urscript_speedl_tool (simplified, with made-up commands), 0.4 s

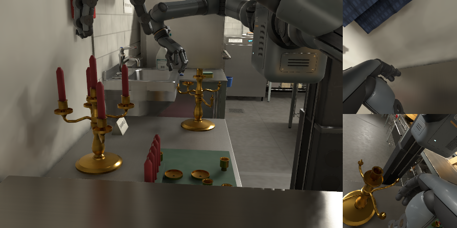R 22 210 1329, 3 100 6, 78 2 -62, 41, tips 17 18 123, 26 75 124, 6 75 124, -13 40 66. L -93 19 555, 0 100 0, 86 0 51, 96, tips 17 13 122, 29 -106 123, 6 -107 125, -18 -107 121. Base. Camera 1280, 0 30 95, 100 -1 0

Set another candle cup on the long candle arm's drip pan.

right: speedl(in_tool([-0.198, 0.127, -0.008, -0.02, 0.08, 0.38]), a=5)
right: rq_move(145)
right: set_thumb([0.000, -0.013, 0.003])
right: set_index([0.000, 0.007, 0.003])
right: set_middle([0.000, 0.010, 0.002])
right: set_ring([0.000, 0.000, 0.005])
left: speedl(in_tool([0.000, 0.000, 0.000, 0.00, 0.00, 0.00]), a=5)
left: rq_move(0)
left: set_thumb([0.000, 0.000, 0.000])
left: set_index([0.000, 0.000, 0.000])
left: set_middle([0.000, 0.000, 0.000])
left: set_ring([0.000, 0.000, 0.000])
set_base([0.000, 0.000, 0.000])
